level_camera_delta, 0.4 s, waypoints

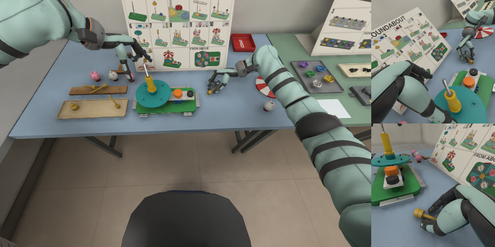R 113 429 390, -47 71 -53, -75 0 67, 8, tips 13 25 104, 13 54 105, 6 36 62. L -139 277 341, 34 92 -20, -50 0 -87, 59, tips 12 11 103, 13 -86 105, 5 -37 63. Base. Head 1 46. Camera 440, 0 88 47, 100 0 0

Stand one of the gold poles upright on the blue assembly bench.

R500501500500500500493t499504500i501494500m500500500 L500500500500500500501t500500501i500497499m500500500 B500500500
